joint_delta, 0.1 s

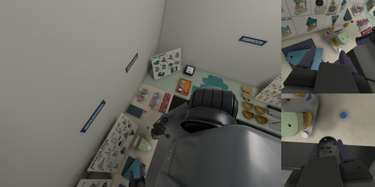R joints -26 43 -42 112 -25 -56 68, 107 -181 108, -2 12 -99, 19 -97 -12, 56. L joints -12 55 -75 114 18 -13 41, 145 100 171, 39 -62 -68, -57 -75 35, 72. Torso joints 744. Base. Camera 188 -58 1019, 21 -43 -88, -90 -43 0

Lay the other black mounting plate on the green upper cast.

R492485590496332656602490 L558498495433398702523500 B500500500
